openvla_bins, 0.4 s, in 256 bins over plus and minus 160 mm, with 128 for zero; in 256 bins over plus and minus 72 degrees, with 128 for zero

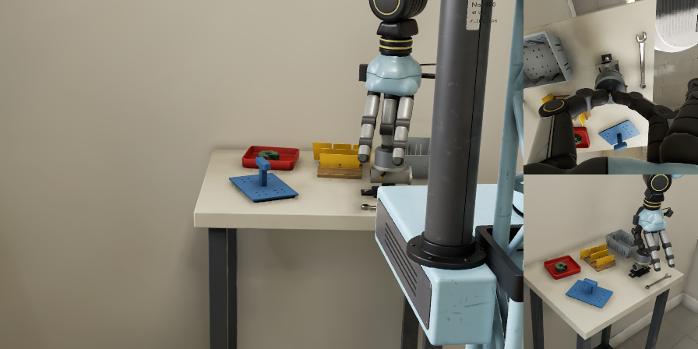R 244 -56 1656, -1 95 32, -28 30 -91, 4, tips 0 -15 158, 30 124 157, 0 12 160, -30 124 157. Camera 1426, 1 -95 -31

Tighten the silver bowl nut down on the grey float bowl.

127 128 128 128 150 135 1 128 128 127 128 125 131 128 125 126 128 125 131
